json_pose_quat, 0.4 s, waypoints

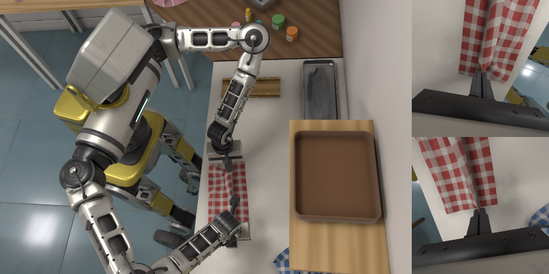R 394 -178 45, -3 6 -100, 94 35 0, 2. L 294 54 43, 2 -6 -100, -94 -35 0, 2. Base. Camera 592 -376 1222, -30 38 -88, 92 34 -17
{"right": {"position": [0.394, -0.178, 0.045], "rotation": [0.030, -0.570, -0.821, -0.018], "gripper": 0.002}, "left": {"position": [0.294, 0.054, 0.043], "rotation": [0.019, 0.820, -0.571, 0.028], "gripper": 0.002}, "base": [0.000, 0.000, 0.000]}

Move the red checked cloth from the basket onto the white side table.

{"right": {"position": [0.395, -0.178, 0.044], "gripper": 0.000}, "left": {"position": [0.295, 0.055, 0.042], "rotation": [0.019, 0.819, -0.572, 0.028]}}
